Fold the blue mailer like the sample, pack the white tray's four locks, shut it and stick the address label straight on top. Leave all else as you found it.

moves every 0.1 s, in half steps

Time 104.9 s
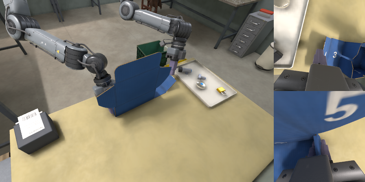C550 R480635336527586456416499446013e384576397 L548627389487587452424461449000e491581470

L477488486491500517500
L477486488493500511500
L473486486
L473488486
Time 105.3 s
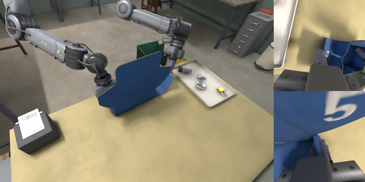C550 R480635336528586456416500445013e384576397 L544623386482584449426454451000e487578464

L479492488502500500500
L487494493502500498500
L500494502504500494500
L515492511507500490500
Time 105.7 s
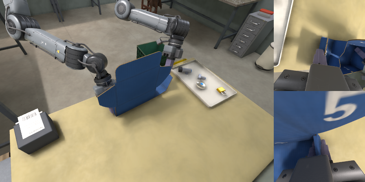C550 R480635336528585456416500445013e384576397 L542622385484586451425458449000e486578464

L531496520507500487500
L540504525509500485500
L540514527509500485500
L534522525509500485500
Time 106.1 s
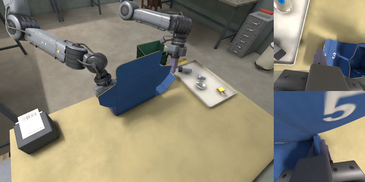C550 R480635336529585457417500445013e384576397 L550623390495590457421470447000e491581470

L526528524511504487500
L520530524513508491500
L513520517508506495500
L503508508504502498500
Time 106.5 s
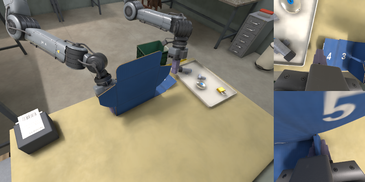C550 R480635336529585457417500445013e384576397 L554628394499593464417479449000e497582476

hold
hold
L499520510498498500500
L497538516498496500500
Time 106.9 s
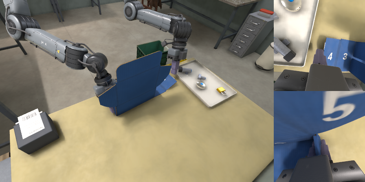C550 R481635336529585457417500445013e384576397 L554631395499593464417479448000e497583477

L491540511498496502500
L490530497496498506500
L490518493493500508500
L490504495490500505500
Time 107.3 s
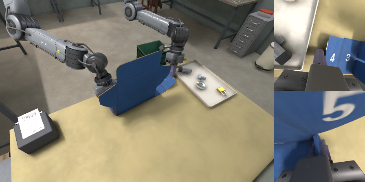C550 R480635336529585457417500445013e384576397 L552637395496591460419473448000e497584480

L488490495487498509500
L487480493485498515500
L485472489483498517500
L481474488480498519500
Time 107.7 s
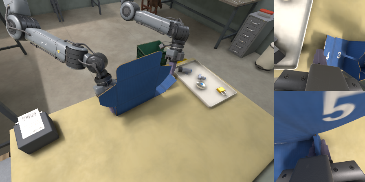C550 R480635336529585457416500445013e384576397 L549632393487585448424458451000e492583474

L477474486483498517500
L473474486487498515500
L473480486491498509500
L475488486
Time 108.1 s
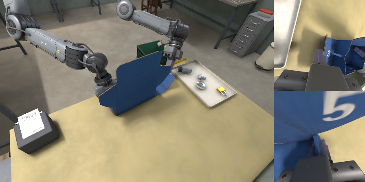C550 R480635336529585457416500445012e384576397 L544627390481578441429447454000e487580466

L479496488
L481504488
L483520491
L483528491
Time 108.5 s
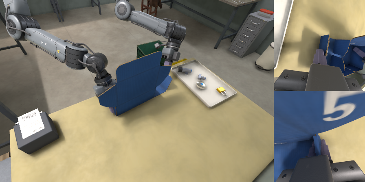C550 R480635336529585457416500445013e384576397 L541628388481578441429448453000e485581468

L483506491502500496500
L483478493509500489500
L479462488514500481500
L475458484516500475500
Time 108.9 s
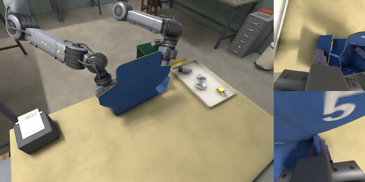C550 R480635336529585457416500445012e384576397 L537623385490584447424459450000e482583471

L469458480516502473500
L464458475518502471500
L456460471518500471500
L451466464516500473519
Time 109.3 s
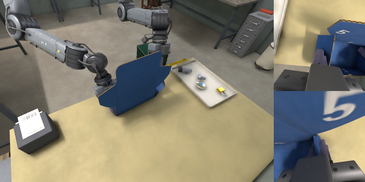C550 R480635336528585456416500446012e384576397 L528614379509591459417484446000e487585477

L457476463516500475500
L467486463514500479538
L473498466507500487500
L475506466502500496540
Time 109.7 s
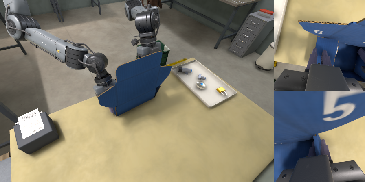C550 R480635336528585456416500446013e384576397 L521612371521592467416500445023e497582475

L478516468500500500540
L482520471498500500540
L491520481496500498533
L497518490494502498500
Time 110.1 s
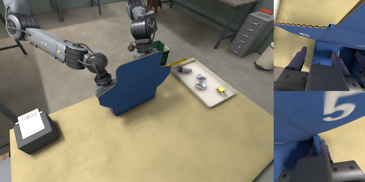C550 R480635336528585456416500445013e384576397 L518615365522591466416500445077e500579471

L500512498
L502506502498500500500
hold
L500502502
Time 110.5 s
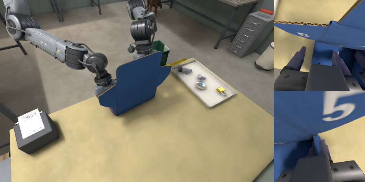C550 R480635336528585457416500445013e384576397 L518616365522591464416499446078e501580472

L500502500500500498500
L502508496496500496500
L505516492494502496500
L507524492492500495500
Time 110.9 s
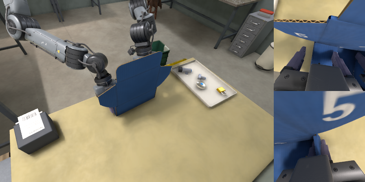C550 R480635336528585456416500446013e384576397 L519618364524589461415500447078e503579473

L507528492492500495487
L504528494492500495500
L500526494492500495472
L500528496494500496500
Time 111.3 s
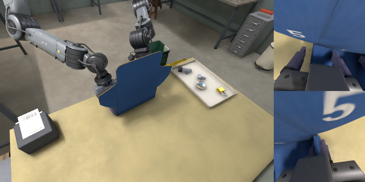C550 R480635336528585456416500446013e384576397 L519624362526586457415499447078e508578476

L502526498496500496461
L506522502
L508522507498500500490
L504524506500500500490
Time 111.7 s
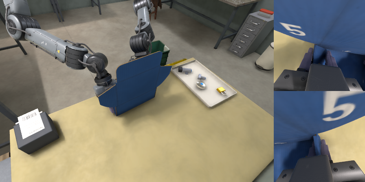C550 R480635336528585457416500445013e384576397 L521629362528585455415499447039e510578477

L507522509500500500484
L509520509500500500500
L509522511502500500475
L509522509
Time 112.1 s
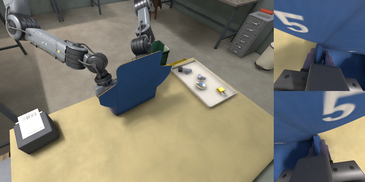C550 R481635336528586457416500445013e384576397 L522632363528585455415499447024e510578478

L515522511502500498472
L507520509
L504520506
L504522506
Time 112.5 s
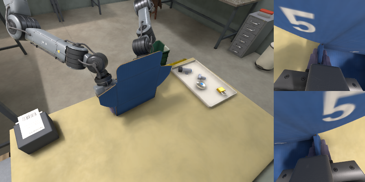C550 R481635336528586457416500445012e384576397 L523633364528585454415499447014e511578479

hold
L504522506502500500500
L504522506502500500507
hold
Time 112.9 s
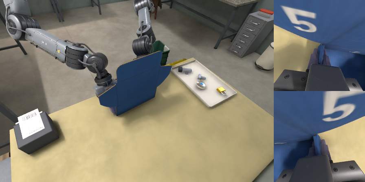C550 R481635336528586457416500445012e384576397 L523633364528585454416499446012e511578479

hold
L502526506
L502526506
L502528506
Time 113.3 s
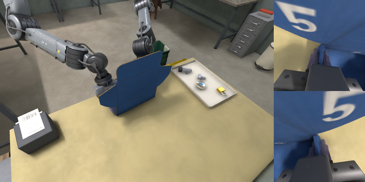C550 R481635336528586457416500445012e384576397 L523634364528585455416499446014e511578479

L502532506
L502534506e508496499
L502538506
L502538506
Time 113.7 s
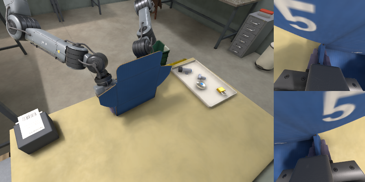C550 R481635336528586457416500445012e384576397 L524635364528585456416500446013e511578478

hold
hold
R500506506498500498510 L500518506498502498510
R497500510498502498516 L498502506498500498515
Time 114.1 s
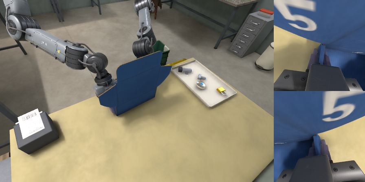C550 R481635336528586457416500445012e384576397 L523635364528586456416500446013e511578478

R497490512 L498488504
R499474508 L498472502
R502448500498500500500 L500448498
R500426496 L500428496
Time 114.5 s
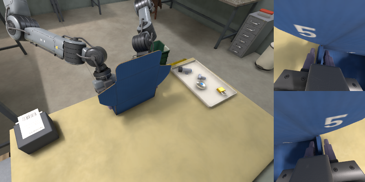C550 R480627338529585456416500446028e383577398 L523627365529585456416500446028e511578479

R498424498 L502426500
R492432497500496502500 L507434509500500500508
R484448495497480508500 L522454524504500502500
R477462490493462515504 L535476537506500504508
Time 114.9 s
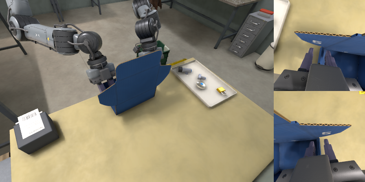C550 R478614337529585457420497440028e384578400 L526615367528585456416500446036e509580479

R469474488490454519500e499492490 L544494550508500505500
R465480485492452521506 L552502556508500505508
R463482485492452521500 L554504556508500505500
R465482485492452519500 L554504558508500505508
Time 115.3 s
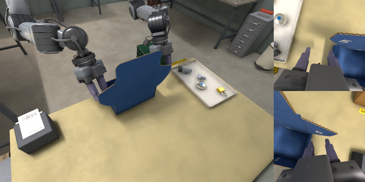C550 R470608334531587463452480414034e384576398 L538614381524589461416499446058e504584484

R463484485492452519500 L554504558508500505500
R463484487492452519504 L548504554508500505500
R471486490493462517500 L530502532506498502500
R479492492495472514500 L511502509
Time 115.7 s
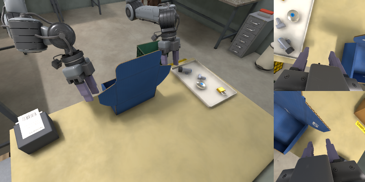C550 R463605331531589467483471406038e385573394 L546615390521591465416499446060e499585484

R487490491495476510500e485472465
R487488491495476510500e447442430
R473488490495468514500e434424419
R459488487495460518504e439422431 L498500498
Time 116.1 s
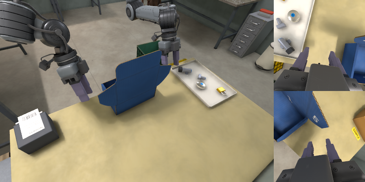C550 R458602329529591470510466406038e376562381 L546615389522591466416499445060e499585484

R461486487494454520500e454426444
R465486485492452521506e467434457
R477486480493456517500e485444467
R496488478495464514500e502450474
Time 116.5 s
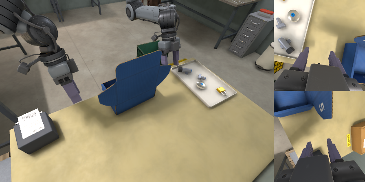C550 R452599325525593474545465418044e368548371 L546615390522591466416500445060e499585484

R524492472497480508500e530454478
R549496464500494504500e552450480
R542498473e543464487
hold
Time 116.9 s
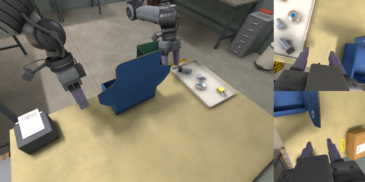C550 R459598319524594476551466421044e377538367 L547615390522591466416500445060e499585484

R500502500
hold
hold
hold
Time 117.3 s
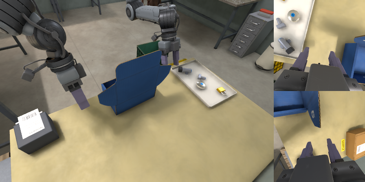C550 R459598319524594475551466421044e377538367 L546615390522591466416500445060e499585484

hold
R502500498 L500500500
R504498496
L502498498
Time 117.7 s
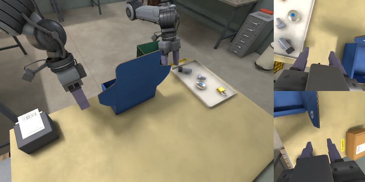C550 R460598319524594475551466421044e377538367 L546615390522591466416500445060e499585484

hold
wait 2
L500500502
L502500504 B500501498
L504500506500498500500 B499503495
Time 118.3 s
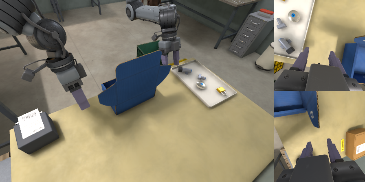C550 R459598319524594475551466421044e377537367 L547615390522591466416500446060e499585484

L503500508 B499504492
L505500510500496500500 B499504491
L507502512500494500500 B499505489
L509500515500494500500 B499507487
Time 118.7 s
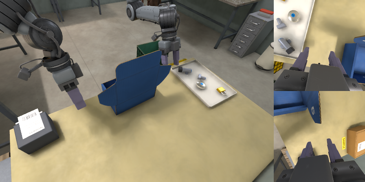C550 R456598319523594475549466419044e375537370 L546615390522591466416499445060e500586484

L509500518500494500500 B498508485
L511500518500494500500 B498508483
L512502520500494500500 B498509482
L512500520500492500500 B498510481
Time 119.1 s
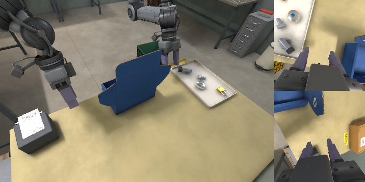C550 R450598320522594474544466417044e372537375 L546615390522591465416499446060e502587485

L514498524500492500500 B498510479
L514500526500492500500 B498510478
L513500524500490500500 B498511478
L513500525500490500500 B498511477
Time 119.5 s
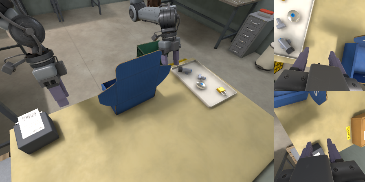C550 R442598321520594472539466414044e368537381 L546615390522591465416499446060e504588486

L516500527500490500500 B497511477
L514502525502490500500 B497512477
L513502525502492500500 B498512477
L515498524500492500500 B498511477
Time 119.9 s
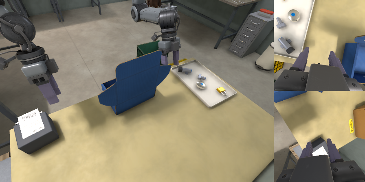C550 R434598324518594471532466412044e365537388 L546615390522592466416500446060e507589487

L513498522500492500500 B498510478
L512502522500492500500 B498510479
L512500522500492500500 B498510480
L514500522500492500500 B498510481
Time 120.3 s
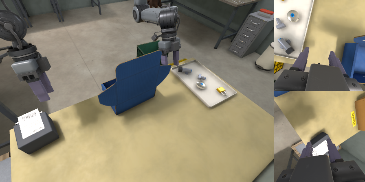C550 R427598326516594470527466410044e362537395 L546614389521591466416500446060e510590487

L510500520500492500500 B498509482
L508500517500494500500 B498508484
L508500515500494500500 B498507486
L509500512500494500500 B499506488
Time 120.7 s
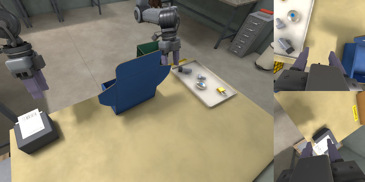C550 R422598328515594469522466409044e360537401 L546615390521591466416499446060e512591488

L507500513 B499505489
L505500509500498500500 B499504491
L502500506500498500500 B499503494
L503500503 B499502496
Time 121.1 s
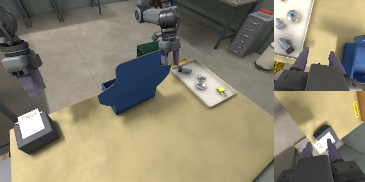C550 R419598330514594469519466408044e359537404 L546615390521592466416499446060e513591488

hold
hold
hold
hold
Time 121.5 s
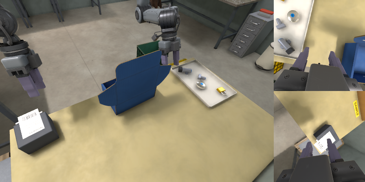C550 R418598330513594468519466408044e359537404 L546615390521591466416499446060e513591488

hold
L525502494500502500500
L554504486502504499500
L577504479502506499500
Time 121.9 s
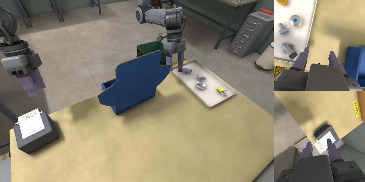C550 R418598330513594468519466408044e359537404 L554615387521592466414500448060e515590485

L593506476502508499500
L598508477502508499500
L598506477504508499503
L599506475503508497500
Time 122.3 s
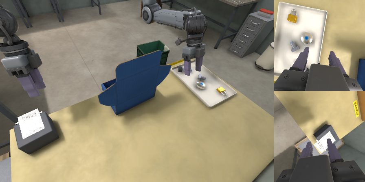C550 R418598330513594468519466408044e359537404 L576617382519592467411502454060e524585475

L599506475501508498506
L598506477502508499500
L598506477502508499508
L599506475501508498500
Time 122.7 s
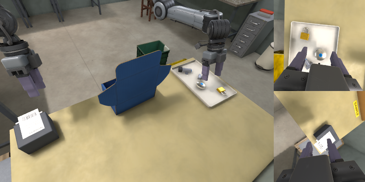C550 R418598330513594468519466408044e359538404 L598619377517593467409503460070e540576468

L595506476503508497500
L582504480503508497500
L562504486
L533504492500502500500
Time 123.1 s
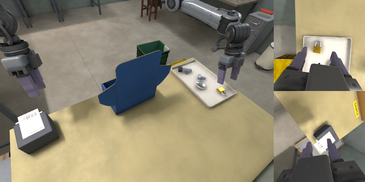C550 R418598330513594468519466408044e359537404 L614619373517593468407504464070e553562461

L508502498500502500503
hold
hold
L500500500
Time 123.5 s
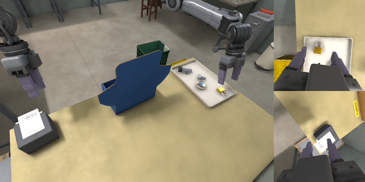C550 R418598330513594468519466408044e359537404 L614620372517593468407504465073e554560460

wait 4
L498500501
hold
hold
hold
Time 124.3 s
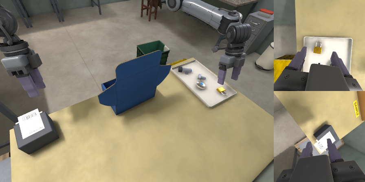C550 R418598330513594468519466408044e359537404 L614620373517593468407504465073e554560461

L507540502495494497484
L511578503490488495500
L504582505493492496500
L501562502
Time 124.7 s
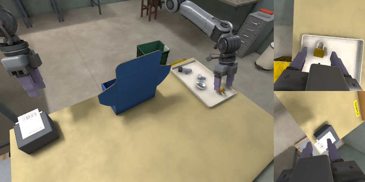C550 R418598330513594469519466408044e359537404 L615634373520591465409505460062e553562462

L501532498
L501508498
hold
L501500502499500498460
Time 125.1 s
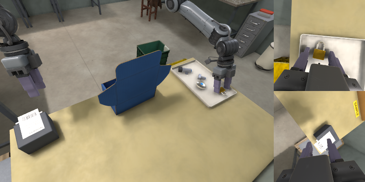C550 R418598330513594468519466408044e359537404 L615636373521591464409505460050e553562461

L500500500499498498460
L500502500500500500460
L500500500500500500490
L500502500500500500490
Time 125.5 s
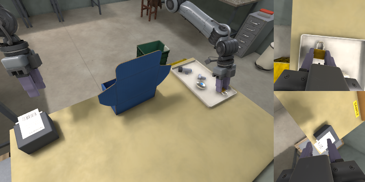C550 R418598330513594468519466408044e359537404 L616636373522591464409505459033e553562461

L498502501500500500490
hold
hold
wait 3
L496474501
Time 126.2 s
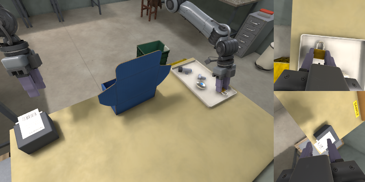C550 R418598330513594468519466408044e359537404 L615636373521591464409505459033e553562462

L489448503
L457444511501502502500
L420456520
L398470528501504502500
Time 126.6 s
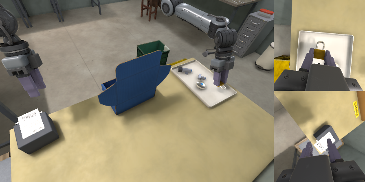C550 R419598330514594468519466408044e359537404 L606625375521591464408505460033e547571469

L388478531499504502500
L388480529499504502500
L388480529
L386480530501504502500
